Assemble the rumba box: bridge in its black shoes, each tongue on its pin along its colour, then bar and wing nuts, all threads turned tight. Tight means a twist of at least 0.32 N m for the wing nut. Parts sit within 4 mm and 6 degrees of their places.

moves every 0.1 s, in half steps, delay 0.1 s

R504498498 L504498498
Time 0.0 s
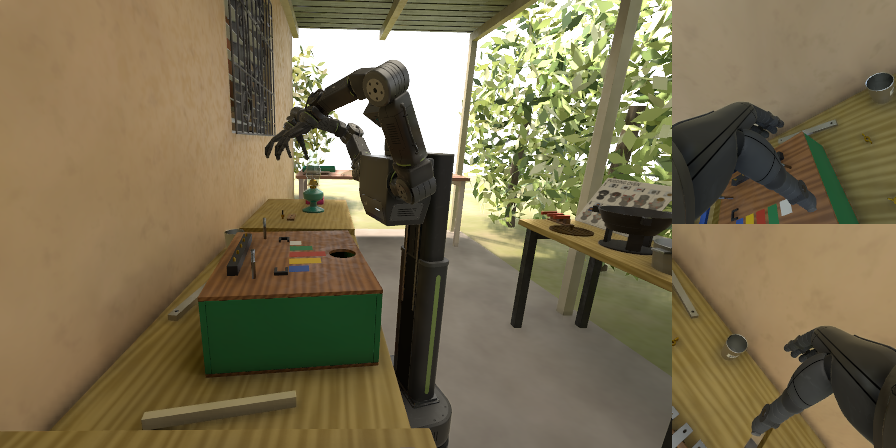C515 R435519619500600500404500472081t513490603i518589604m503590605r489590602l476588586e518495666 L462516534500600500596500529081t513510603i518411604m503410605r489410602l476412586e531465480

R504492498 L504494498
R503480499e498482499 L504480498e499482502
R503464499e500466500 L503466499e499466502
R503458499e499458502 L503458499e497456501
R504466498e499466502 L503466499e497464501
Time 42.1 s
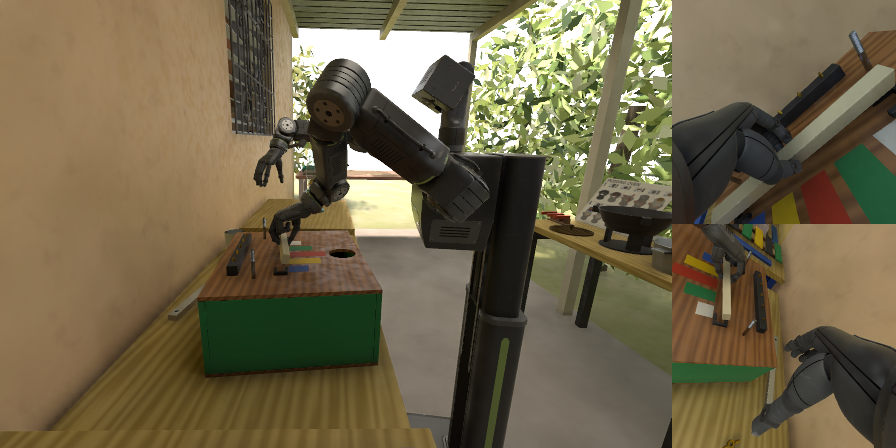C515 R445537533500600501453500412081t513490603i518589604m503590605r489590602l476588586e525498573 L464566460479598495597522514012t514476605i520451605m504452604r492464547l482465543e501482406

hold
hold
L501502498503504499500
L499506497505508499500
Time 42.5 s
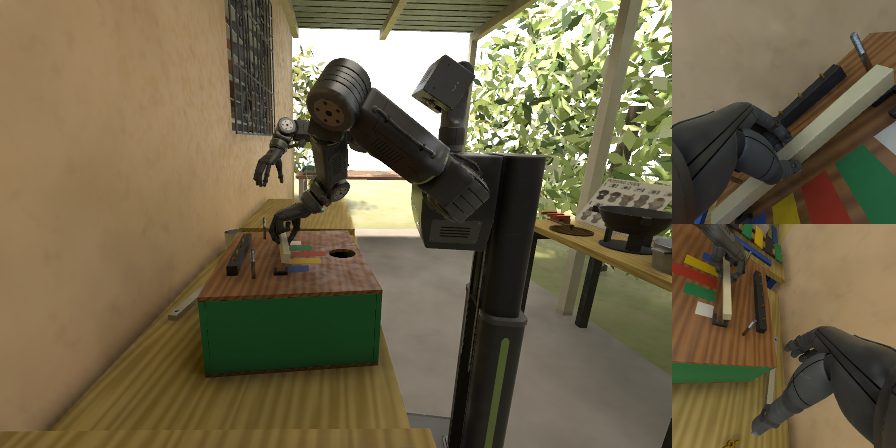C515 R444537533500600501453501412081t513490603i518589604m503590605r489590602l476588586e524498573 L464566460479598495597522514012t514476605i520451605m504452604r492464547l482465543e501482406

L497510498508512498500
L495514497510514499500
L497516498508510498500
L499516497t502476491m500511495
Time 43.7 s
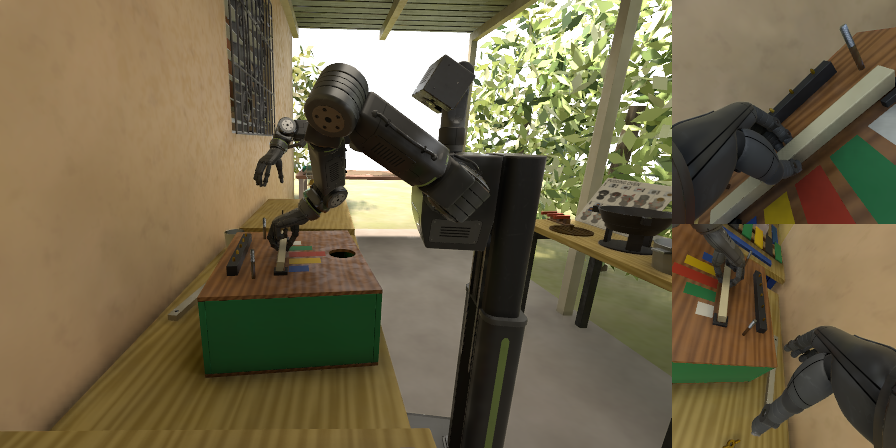C515 R444537533500600500453500412081t513490603i518589604m503590605r489590602l476588586e525498573 L463571459480598500598519507012t514476605i520451605m505452604r492464547l482465543e500485402

L504506498502500489500
L499506497503500483500e496516484
L497508498503500479500e494522475
L494508499503500479500e492526474
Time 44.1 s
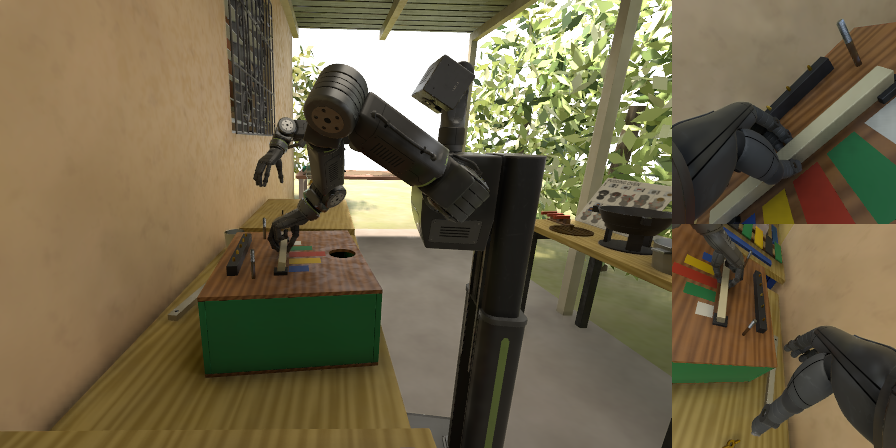C515 R444537533500600500453500412081t513490603i518589604m503590605r489590602l476588586e525498573 L463572460487599500599513507012t514476605i520451605m505452604r492464547l482465543e499486400

L496506500503500483500e492520482
Lt501476491
hold
L501500498
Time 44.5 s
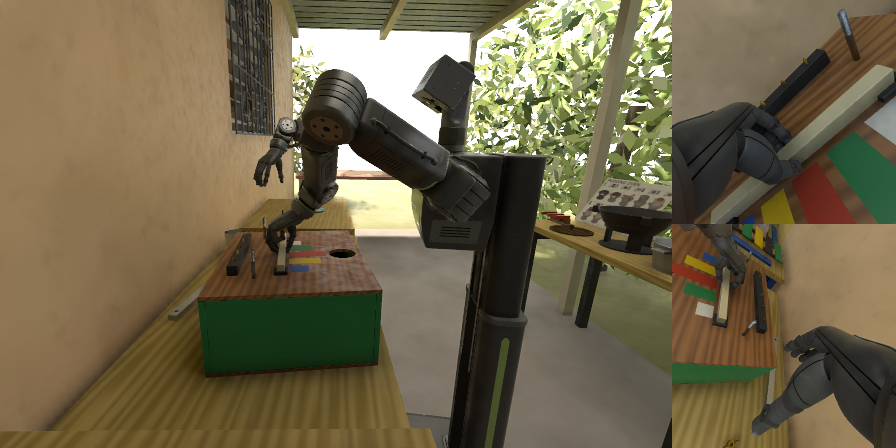C515 R445537532500600501453501412081t513490603i518589604m503590605r489590602l476588586e525498573 L463572460496600501600504508012t513476605i520451605m505452604r492464547l482465543e499488398

L501500498
hold
Lt500487496i499505498m500506497
Lt499500500i500501500m500501500
Lt500501500i500499500m500499500
Lt500501500i500498500m500498500
Lt500501500i500498500m500498500
Lt500502500i500497500m500497500
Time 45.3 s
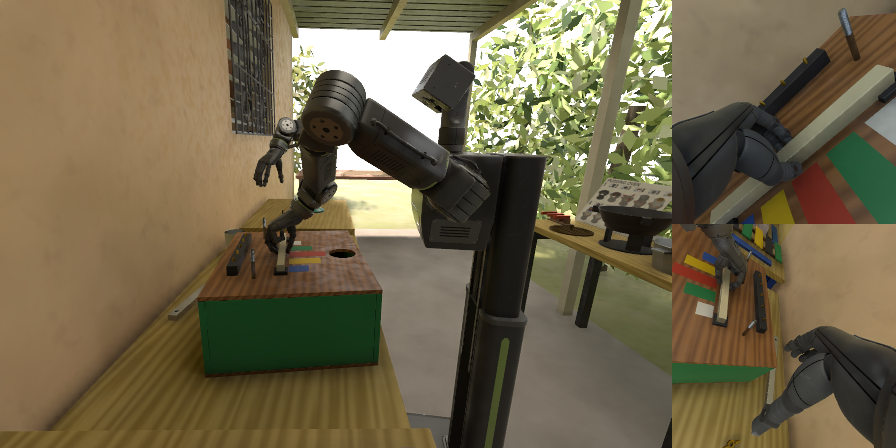C515 R444537533500600501453501412081t513490603i518589604m503590605r489590602l476588586e525498573 L463573460496600501600504507017t513479605i520449605m505450604r492464547l482465543e499488398

Lt500507499i500491500m500490500r500500502l500501502
Lt500510499i500487500m500486500r500501503l500501503
Lt500507500m500488501r500502506l501502504
Lt500503500i500494500r500500504l500500503
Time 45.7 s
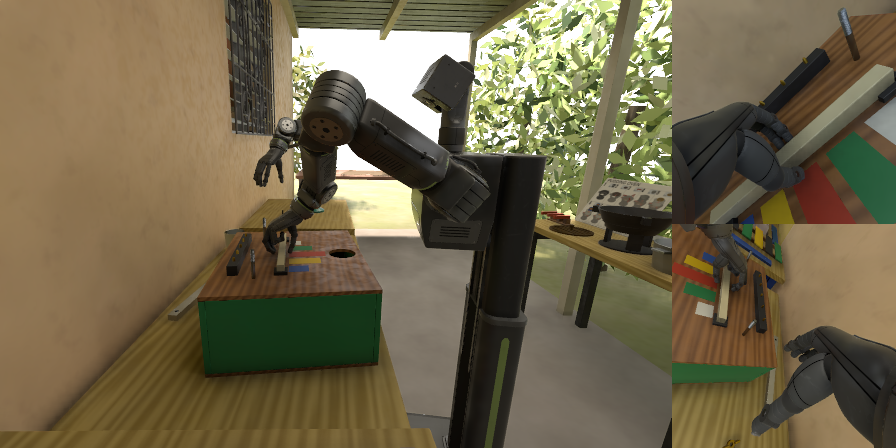C515 R444537533500600501453501412081t513490603i518589604m503590605r489590602l476588586e525498573 L463573460496600501600504507038t513487604i520437605m505437605r492465550l482466546e499488398

Li500497500r500500502l500500502
Lr500500502
L503492499l500500501
L503482499
L501458498499500497500r500500502
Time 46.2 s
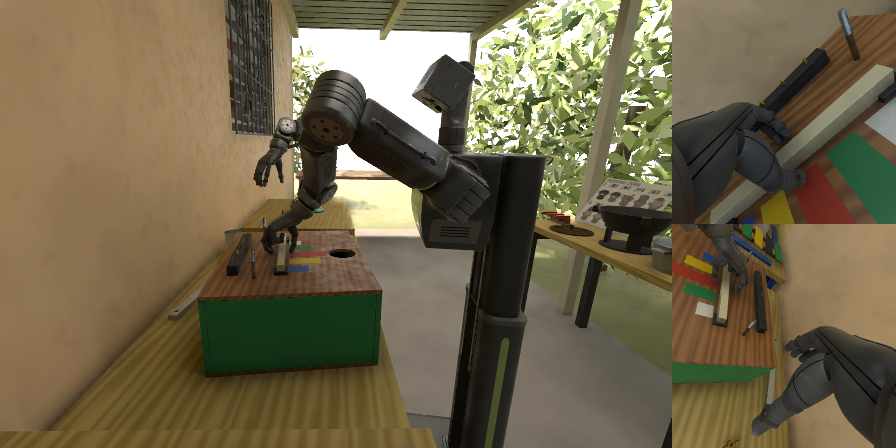C515 R444537533500600501453501412081t513490603i518589604m503590605r489590602l476588586e525498573 L463572460496600501600504507041t513488604i520434605m505435605r492466554l481466548e499488397

L501430498l501501502
L501408498498500496500
L503396499499500495500l501500501e540456484
L503404499e538460487
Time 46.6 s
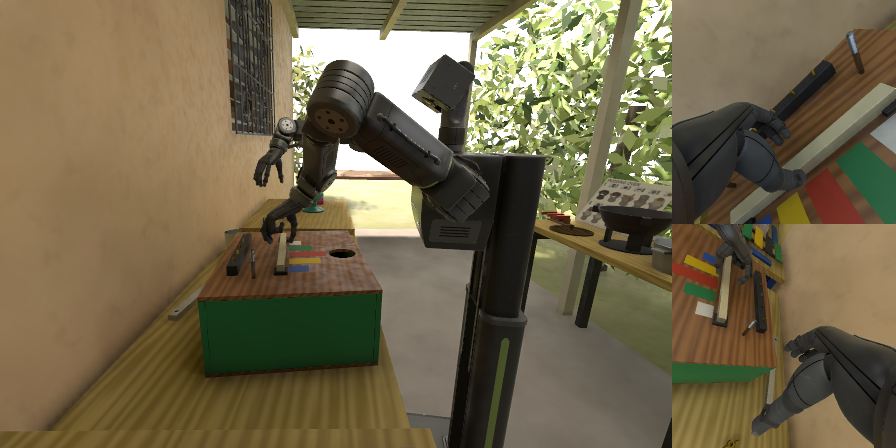C515 R444537533500600501453501412081t513490603i518589604m503590605r489590602l476588586e525498573 L463561459498600501600502507041t513488604i520434605m505435605r492466555l482467550e504482394

L503424499
L503450499499500497500l500501500
hold
L501488498
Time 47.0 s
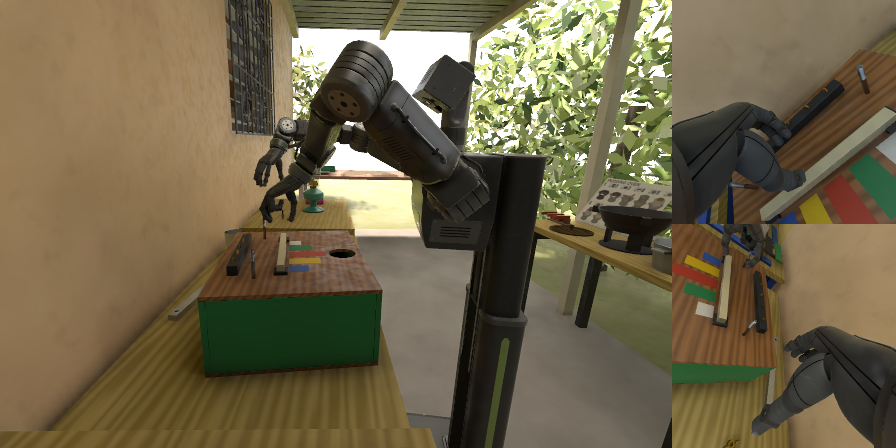C515 R445537533500600501453500412081t513490603i518589604m503590605r489590602l476588586e524498573 L463550460499600501600501508041t513488604i520434605m505435605r492466555l482467550e508478393

L501496498
hold
hold
L507506509
L508514521
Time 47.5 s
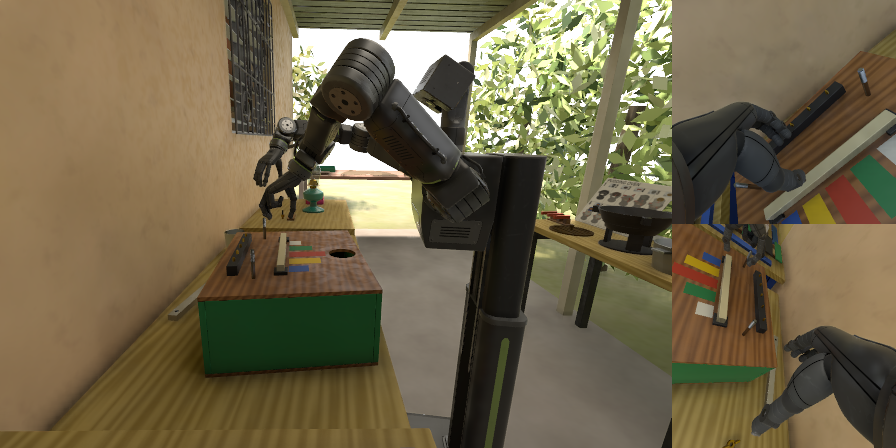C515 R444537533500600501453501412081t513490603i518589604m503590605r489590602l476588586e525498573 L463549460500600500600500508041t513488604i520434605m505435605r492466555l482468550e508478393

L517528542
L522540562
L526550574
L527556572e468514586
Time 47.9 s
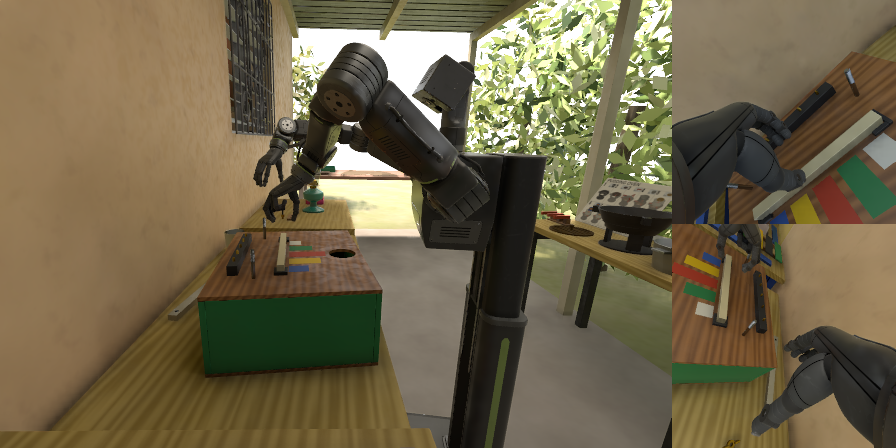C515 R444537532500600501453501412081t513490603i518589604m503590605r489590602l476588586e524498573 L465554467500600500600500508041t513488604i520434605m505435605r492466555l482468550e504479402

L521558554
L516556532
L508550514
L505538503
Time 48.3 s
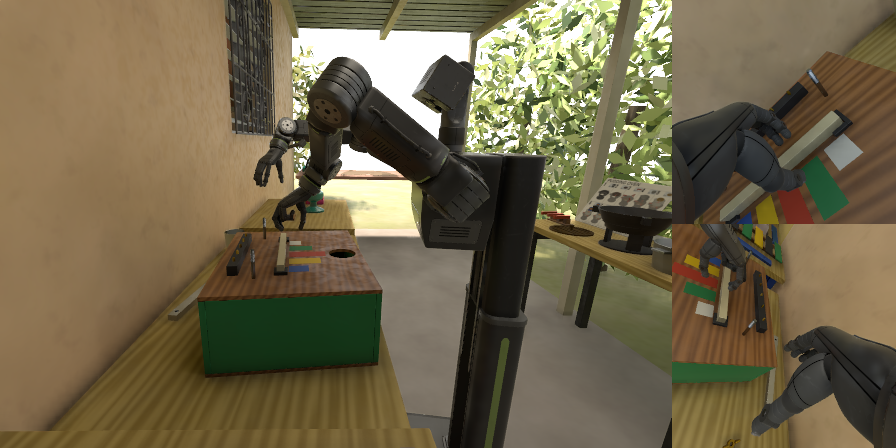C515 R444537533500600500453500412081t513490603i518589604m503590605r489590602l476588586e525498573 L468563476500600500600500508041t513488604i520434605m505435605r492466555l482468550e500482412

L501528498
L502522497
L503514499
L503506499
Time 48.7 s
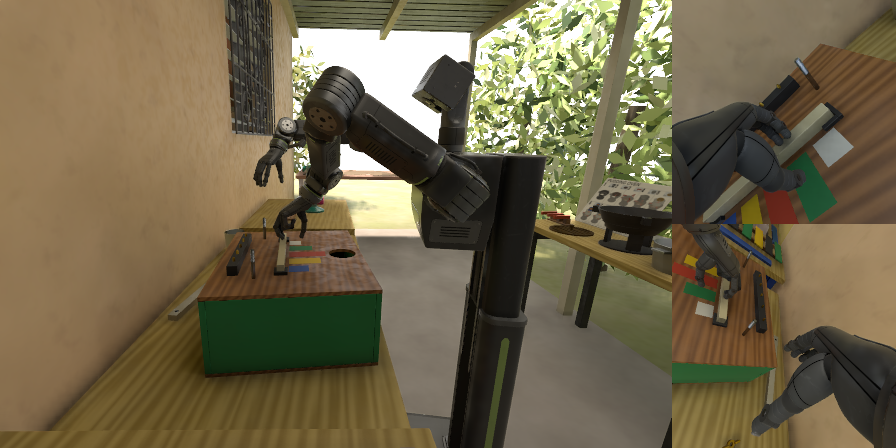C515 R444537533500600501453501412081t513490603i518589604m503590605r489590602l476588586e525498573 L468568476500600500600500508041t513488604i520434605m505435605r492466555l482468550e498484413

L504496498
L502482497m501500500
L501458498e515480490
L501434498e525468485
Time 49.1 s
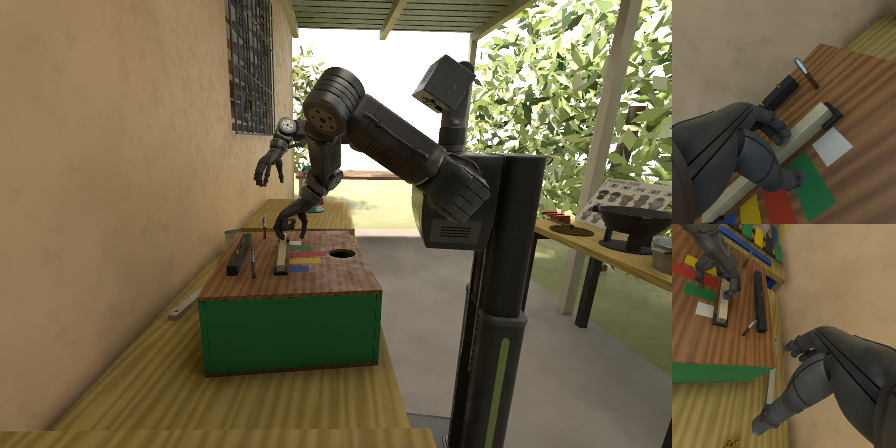C515 R444537533500600501453500412081t513490603i518589604m503590605r489590602l476588586e524498573 L468567476500600500600500508041t513488604i520434605m505434605r492466555l482468550e498484413

L504418498
L504412498
L504424498
L503446499
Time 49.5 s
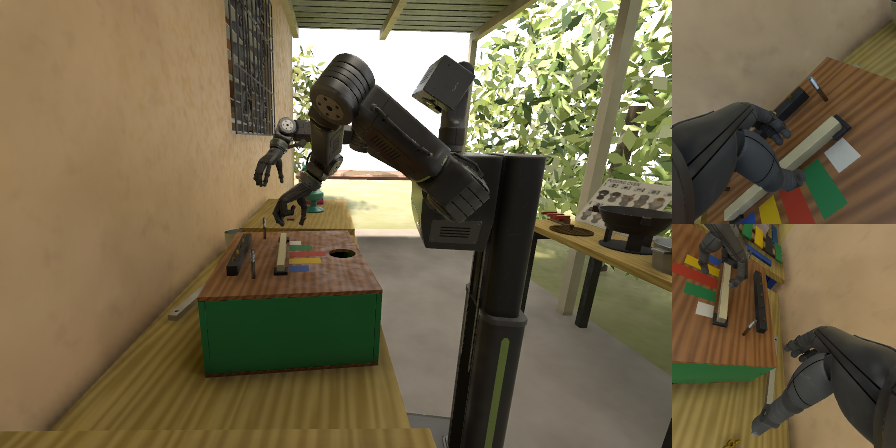C515 R445537533500600500453500412081t513490603i518589604m503590605r489590602l476588586e525498573 L468556476500600500600500508041t513488604i520434605m506435605r492466555l482468550e503478410

L501468498
hold
hold
hold
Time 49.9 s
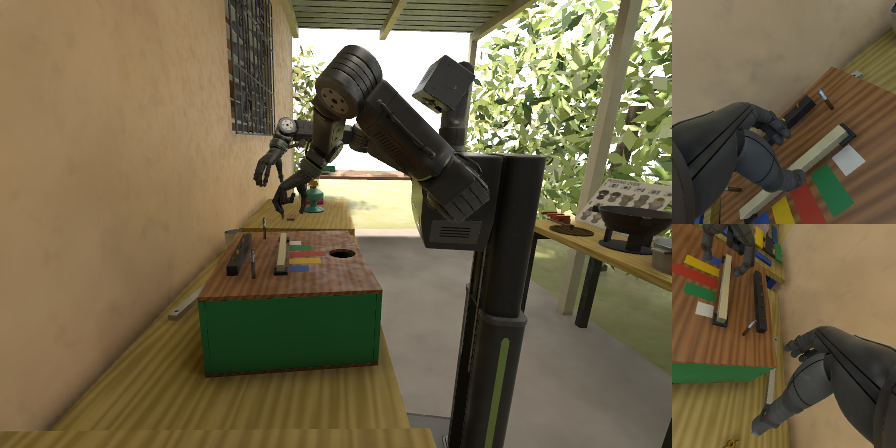C515 R444537533500600501453501412081t513490603i518589604m503590605r489590602l476588586e524498573 L468549476500600500600500508041t513488604i520434605m506435605r492466555l482468550e505476408

hold
hold
B499497506
B497491515
B495484527
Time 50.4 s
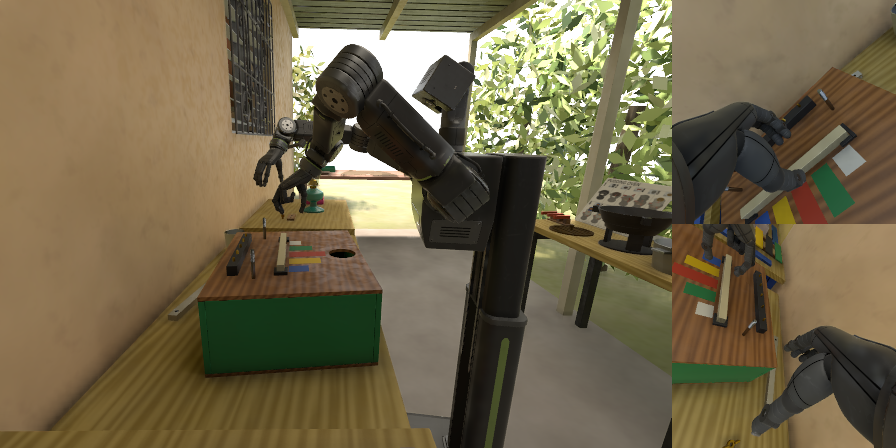C515 R444537532500600501454501411081t513490603i518589604m503590605r489590602l476588586e524498573 L468549475500600500600500508041t513488604i520434605m506435605r492466555l482468550e506476408

B494478537
B492472547
B491467556
B490462564
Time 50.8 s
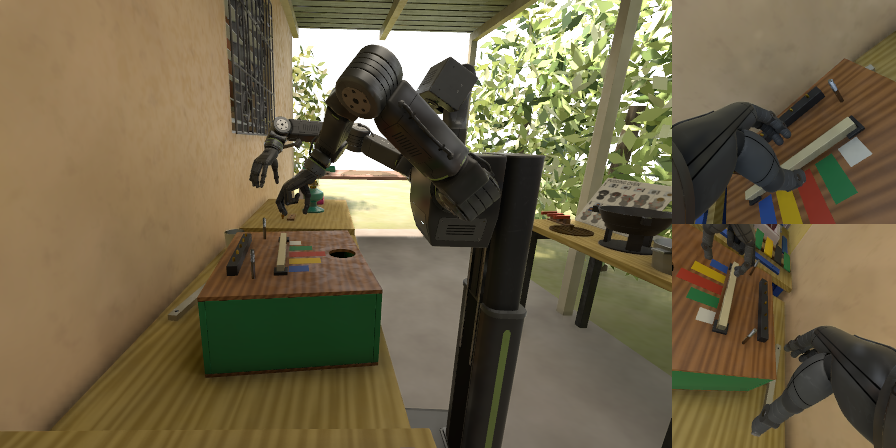C515 R442537524500600501465501406081t513490603i518589604m503590605r489590602l476588586e514498575 L472549471500600500598500521041t513488604i520434605m506435605r492466555l482468550e520476408

B490459570
B489456575
B489454578
B488452580
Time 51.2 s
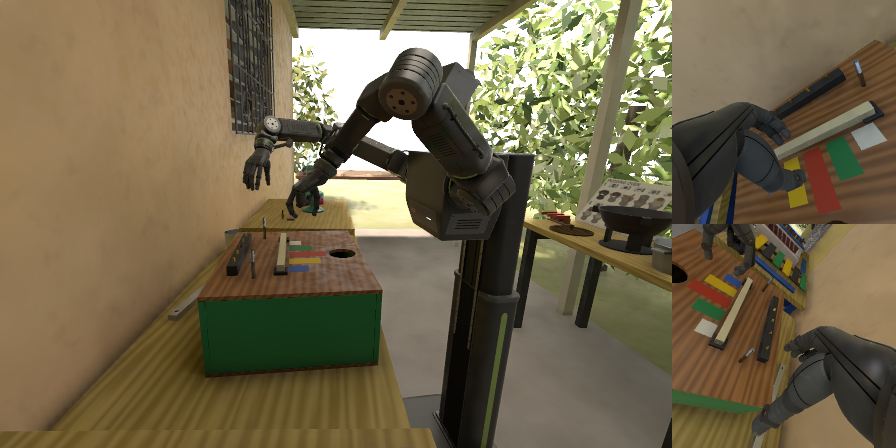C515 R439537509500600501486501401081t513490603i518589604m503590605r489590602l476588586e499498574 L480549464500600500591500541041t513488604i520434605m506435605r492466555l482468550e541476414

B488452580
B489454579
B489456575
B489458570
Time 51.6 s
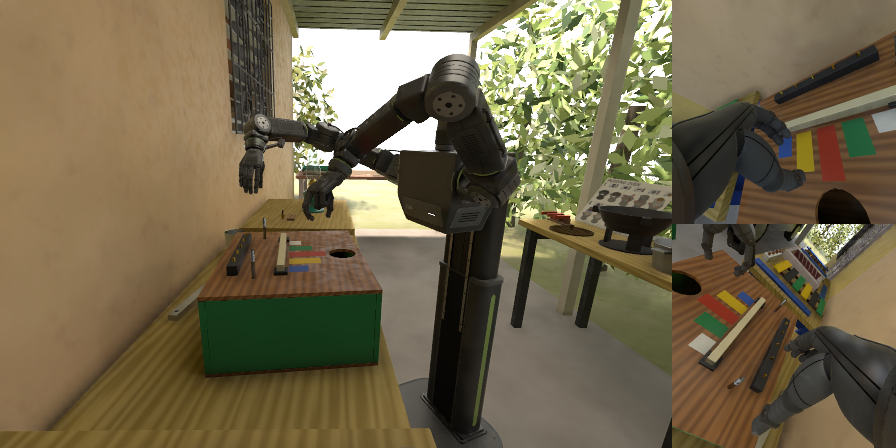C515 R440537494500600500510500400081t513490603i518589604m503590605r489590602l476588586e483498570 L491549459500600500579500561041t513488604i520434605m506435605r492466555l482468550e561476424

B490462565
B492467558
B492472548
B493477538
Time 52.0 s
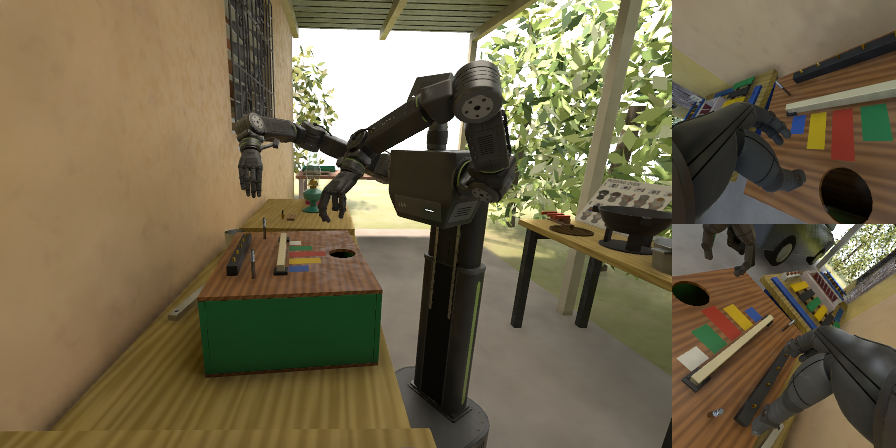C515 R443537483500600500526500403081t513490603i518589604m503590605r489590602l476588586e474498566 L499549457500600500568500574041t513488604i520434605m506435605r492466555l482468550e572476432

B495483528
B497490518
hold
hold
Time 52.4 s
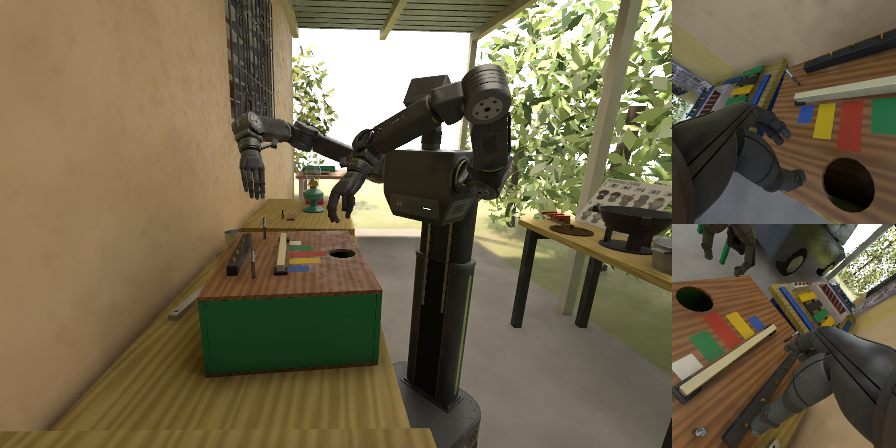C515 R445537477500600500535500406081t513490603i518589604m503590605r489590602l476588586e468498563 L503549457500600500560500580041t513488604i520434605m506435605r492466555l482468550e579476439

hold
hold
hold
hold
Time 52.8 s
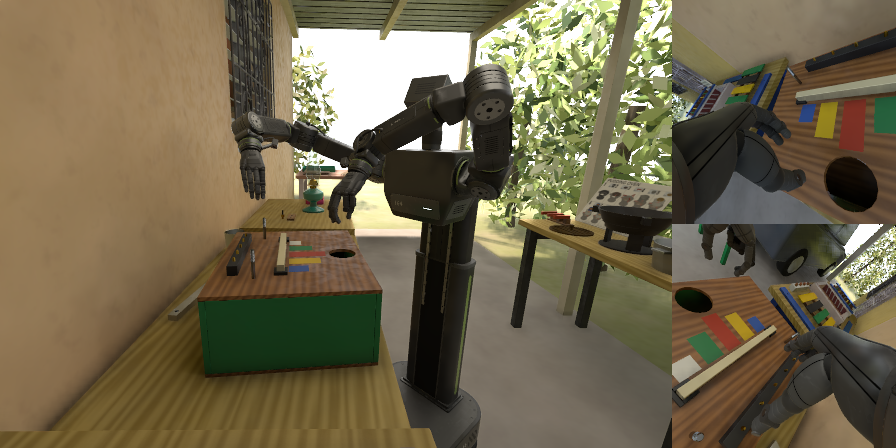C515 R445537476500600501535501406081t513490603i518589604m503590605r489590602l476588586e468498563 L503549456500600500561500580041t513488604i520434605m506435605r492466555l482468550e579476439

hold
hold
hold
Rm500498500
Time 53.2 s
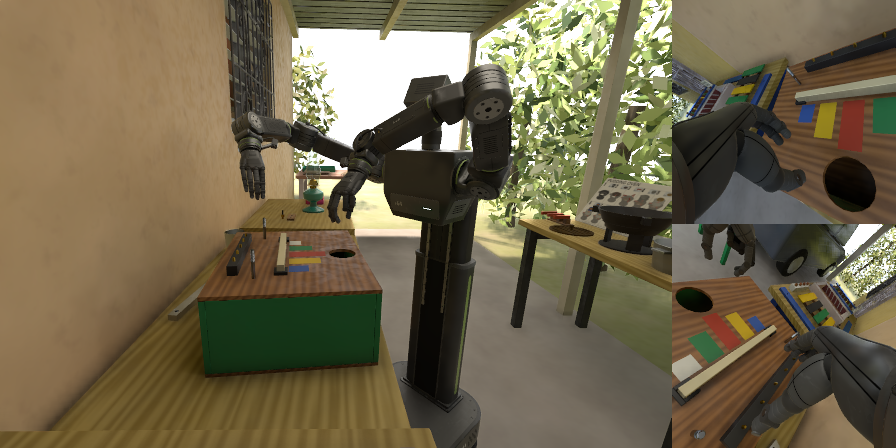C515 R445537477500600500535500406081t513490603i518589604m503590605r489590602l476588586e468498563 L503549456500600500561500580041t513488604i520434605m506435605r492466555l482468550e579476439

Ri498500500m500484499r500491501l500498501
Ri496500500m500463488r500464495l502480506
Ri496500500m501454468r502447473l505455497
Ri497500500m502465463r502457456l506449473
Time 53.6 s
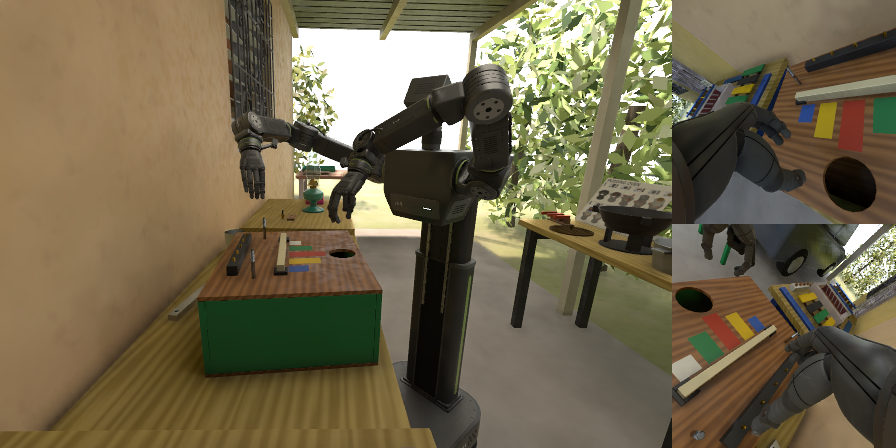C515 R445537477500600500535501406078t513490603i516589604m503571603r489576603l477582589e468498563 L503549456500600500561500580041t513488604i520434605m506435605r492466555l482468550e579476439

Rm501485473l503468461
Rm501496489l502490471
Rm500499495l500500486
Rm500500496r500501496
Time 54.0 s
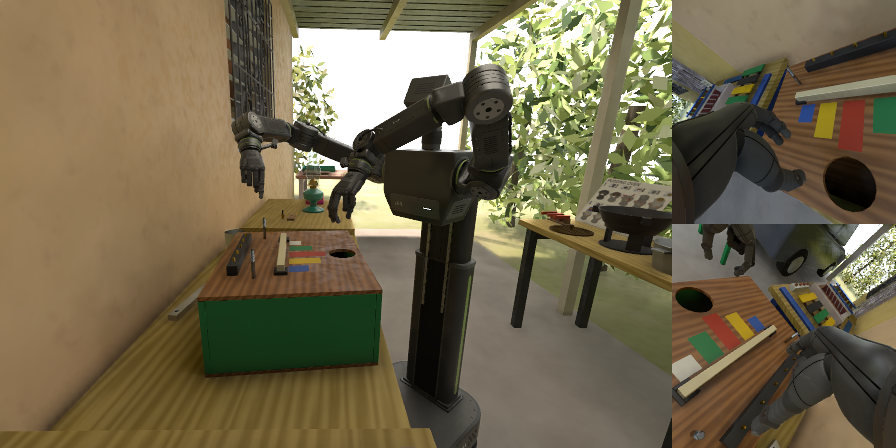C515 R445537477500600500535500406061t513489603i513589604m505537566r491533560l482532555e468498563 L503549456500600500561500580041t513488604i520434605m506435605r492466555l482468550e579476439

R505500508t500506501i500495501m500500497r500501496 L503490499
R507502520t500509500i500490498 L503478499
R510506546500502500500t500512495i500487493 L503464488500506500500
R515512574500504500500t500513488i500487486 L503456472500514500500
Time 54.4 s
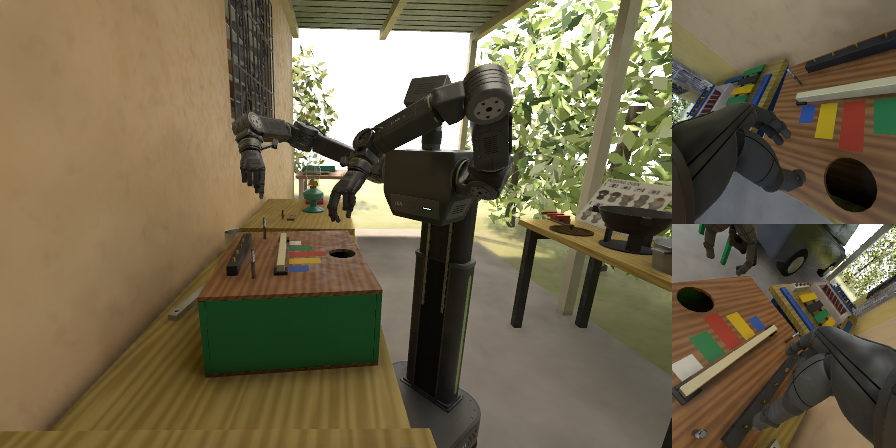C515 R445537477500600500535501406052t513495604i513583605m505537563r491534556l482532551e468498564 L503548456500600500561500580041t513488604i520434605m506435605r492466555l482468550e579476439

R519518602500506500500t500511487i500489489 L502462445500526500500
R522526620500508500500t501510491i500497494e509520622 L501478419499536502500
R524532628500508500500t500504496i500497499e518528631 L500492402499544502500
R525538631500508500500t500503499i500497500e525540631 L501498392499548502500
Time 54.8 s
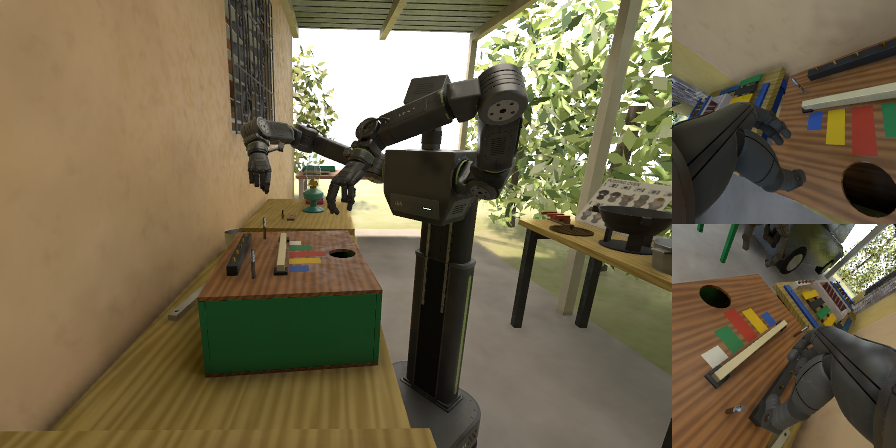C515 R448541494499600500531500405029t513511591i513568591m505537562r491534555l482532551e469501586 L503542447500600500572500570041t513488604i520434605m506435605r492466555l482468550e589479431

R526542634501506498500t499503499i500497499l501501499e531554628 L501496389500550500500
R526546634501506498500t500509499i501493498m500500498r500500498l501501498e537568622 L501494389499550502500
R526552634501506498500t500502500i500497500m500500499r501500500l501500500e544578614 L501490389499550502500
R525556631501508498500t501498501i500501501m500500501r500500501 L501488389499550502500
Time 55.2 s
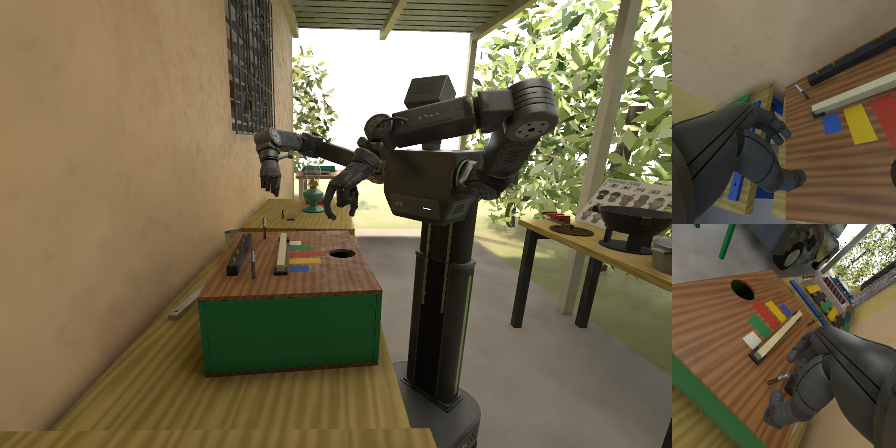C515 R451547513499600500528500404023t513515590i513564591m505537562r491534555l482533550e473508602 L502541432500600501587499550041t513488604i520434605m506435605r492466555l482468550e596486424

R525558631503508499500t500496501m500500501r500500501l500500501 L501488389499550502500
R524558628503508499500 L499488388499550502500
R524562628503506499500 L499488388499550502500
R522562627501506498500e589582578 L501486389497550501500
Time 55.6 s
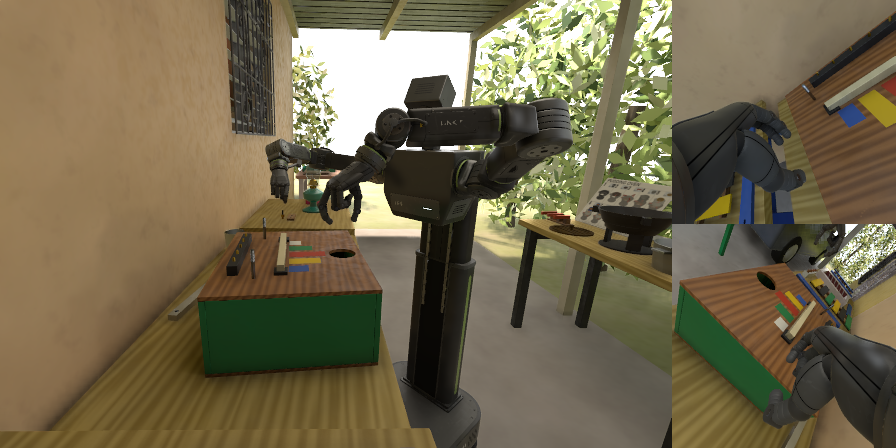C515 R455557537499600500523500403024t513514591i513565592m505537562r492534556l482533550e486528623 L502539411500600501598499521041t513488604i520434605m506435605r492466555l482468550e599498418

R521564629501506498500e594556569 L501488396497548501500
R523564630503508499500e602532567 L501488408497544501500
R522562632503508499500e605510562 L501492428499534502500
R524562633503508499500e603494554 L502496450499524502500
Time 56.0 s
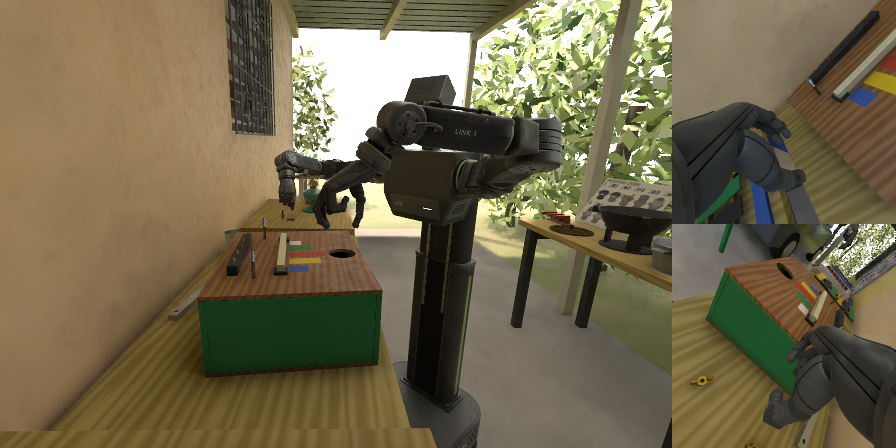C515 R458568557500600499519499402025t513514591i513565592m505537562r492534556l482533550e503537635 L501537395501600501600499495041t513488604i520434605m506435605r492466555l482468550e592504417

R522562632503508499500e600474547 L501498470499516502500
R523562630e590454540
R523560630502506501500e579442531
R523560630502508501500e571452521 Le498496503
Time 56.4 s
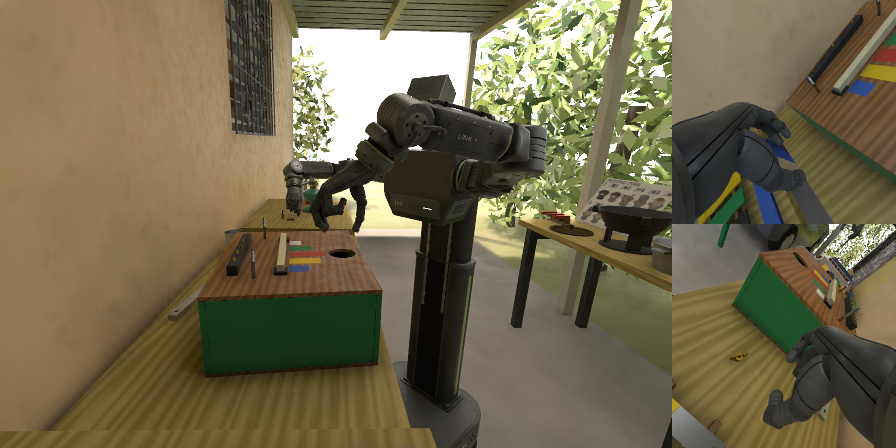C515 R461577575500600499515499401025t513514591i513565592m505537562r492534556l482533550e515534640 L501537390500600501599500486041t513488604i520434605m506435605r492466555l482468550e589506417

R521560629502508501500e561468515
R521560629502508501500e550474509
R522562627503508499500e542484508
R522562627e532490505
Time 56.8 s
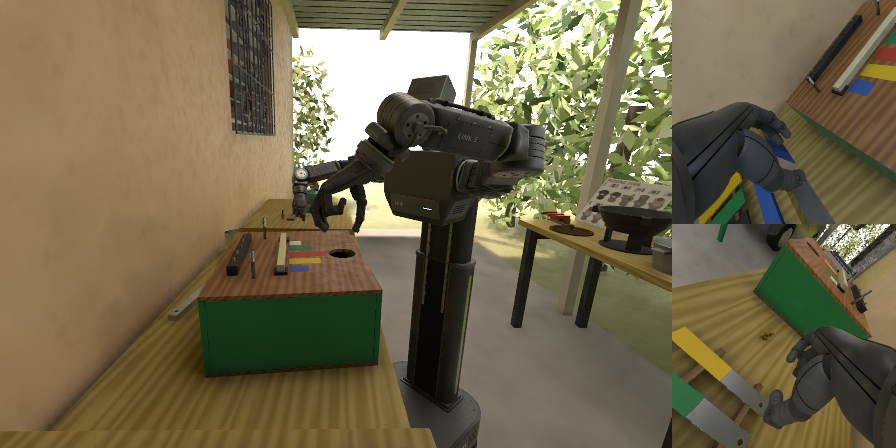C515 R465588599500600499511499401025t513514591i513565592m505537562r492534556l482533550e528527644 L501537390500600500599500486041t513488604i520434605m506435605r492466555l482468550e588505418

R524562628503506499500e520488502
R524562628502508501500e512498503
R523562623502508501500
R522564613502506501500
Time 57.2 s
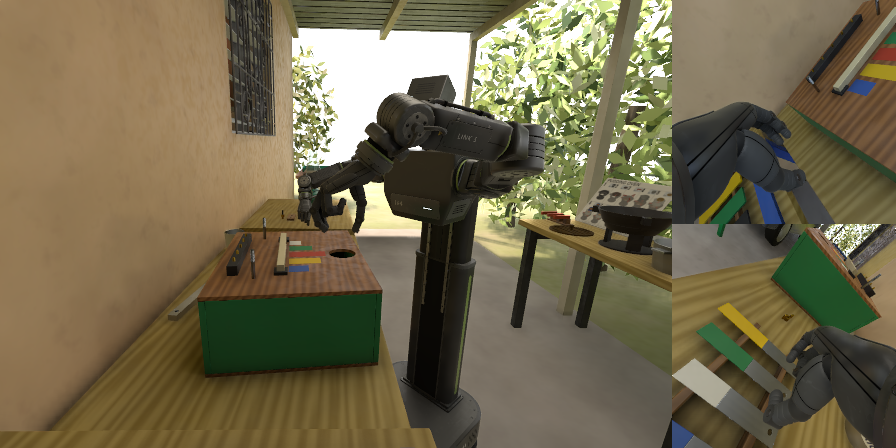C515 R468599619500600499507499400025t513514591i513565592m505537562r492534556l482533550e531526644 L501537390500600500599500486041t513488604i520434605m506435605r492466555l482468550e588505418

R518568595502504501500
R514568571503504499500
R509562545
R505552524
